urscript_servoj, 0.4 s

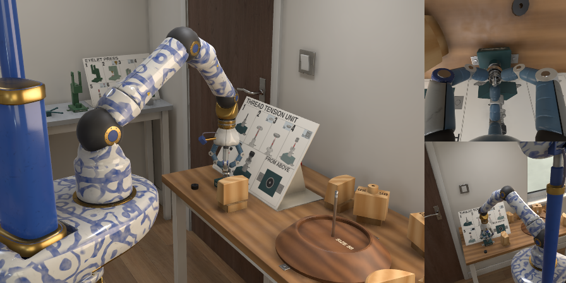R joints 7 52 11 84 -12 46 -24, 600 1 74, 0 0 -100, 85 53 0, 23, tips 0 -20 132, 17 9 132, -17 9 132. Torso joints 584. Base. Camera -722 -927 719, 76 57 -32, 60 -80 0
servoj([0.1245, 0.9002, 0.1908, 1.4639, -0.2059, 0.7975, -0.4220])
rq_move(214)
set_thumb([0.000, -0.020, 0.132])
set_index([0.017, 0.009, 0.132])
set_middle([-0.017, 0.009, 0.132])
set_torso([0.584])
set_base([0.000, 0.000, 0.0000])

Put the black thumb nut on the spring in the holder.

servoj([0.0888, 0.7751, 0.2155, 1.5863, -0.1957, 0.8036, -0.3963])
rq_move(192)
set_thumb([0.000, -0.026, 0.132])
set_index([0.023, 0.012, 0.132])
set_middle([-0.022, 0.013, 0.132])
